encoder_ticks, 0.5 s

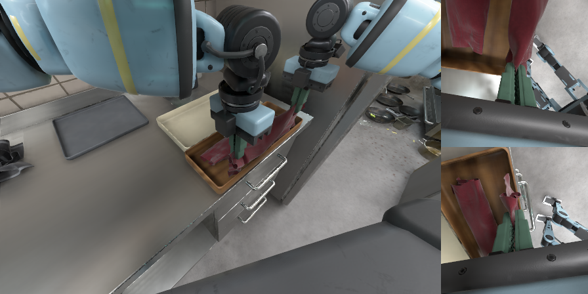R joints 131 53 -89 93 98 -103 -77, 529 -330 126, -4 -2 -100, -88 -47 5, 4. L joints 143 -4 -99 85 -62 81 22, 411 -112 126, -5 -2 -100, -89 -45 6, 3. Torso joints 379. Base. Head -14 49. Camera 200 -19 399, 64 -16 -75, -25 -97 0
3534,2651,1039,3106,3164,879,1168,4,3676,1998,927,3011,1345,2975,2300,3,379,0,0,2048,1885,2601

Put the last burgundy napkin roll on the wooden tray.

3515,2611,1011,3059,3148,921,1155,0,3643,2014,901,3000,1317,2959,2268,0,379,0,0,2048,1886,2602
